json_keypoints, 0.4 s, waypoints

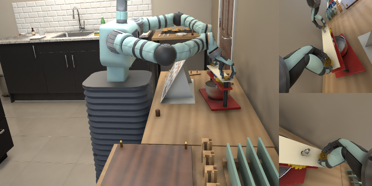R 585 -217 175, -1 0 -100, 95 -32 -1, 20, tips 14 24 104, 20 57 105, 6 57 105. L 544 38 174, 0 1 -100, -52 86 1, 21, tips 13 -23 104, 20 -58 106, 5 -55 105. Base. Camera 391 -1502 605, -18 91 -36, 98 16 -7
{"right": {"points": [586.1, -216.3, 295.0, 566.2, -210.2, 175.1, 604.4, -223.1, 174.9], "thumb": [13.6, 23.7, 104.2], "index": [19.7, 56.5, 105.2], "middle": [5.5, 56.8, 105.3]}, "left": {"points": [543.4, 36.5, 294.3, 533.1, 55.3, 174.5, 554.2, 20.4, 174.2], "thumb": [13.1, -23.4, 103.8], "index": [20.4, -58.4, 105.6], "middle": [4.9, -55.3, 105.0]}, "base": [0.0, 0.0, 0.000]}

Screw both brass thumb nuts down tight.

{"right": {"points": [586.1, -217.4, 295.4, 578.3, -207.4, 175.4, 593.0, -228.1, 175.4], "thumb": [12.6, 30.6, 102.2], "index": [19.7, 53.5, 104.2], "middle": [5.5, 51.7, 103.3]}, "left": {"points": [542.0, 37.1, 294.5, 544.0, 50.0, 174.5, 540.1, 24.2, 174.5], "thumb": [13.2, -29.1, 102.7], "index": [19.5, -50.0, 103.7], "middle": [5.2, -51.2, 103.8]}, "base": [-0.1, 0.0, 0.000]}
